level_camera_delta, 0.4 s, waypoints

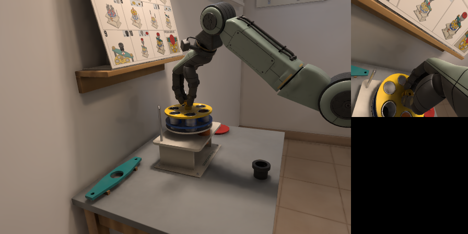R 25 189 718, 0 100 0, -55 0 84, 16, tips 21 38 148, 30 70 148, 8 76 150, -13 51 68. Camera 397, -2 32 95, 100 6 0

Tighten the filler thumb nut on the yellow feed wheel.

R501499502500552499484t501530488i498490496m499484493r500500499
